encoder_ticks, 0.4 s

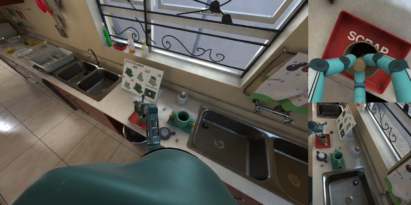R joints -30 11 110 31 -75 132, 446 282 119, 25 19 -95, -18 -95 -24, 15, tips 0 -15 152, 14 8 152, -14 8 151. Torso joints 812. Base. Camera 98 30 799, 55 24 -80, 40 -92 0
1707,2170,3300,2406,1200,3555,15,0,-15,152,14,8,152,-14,8,151,812,0,0,2048

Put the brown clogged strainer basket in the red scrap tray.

1706,2168,3296,2407,1206,3552,0,0,-8,149,4,1,147,-5,3,147,812,0,0,2048
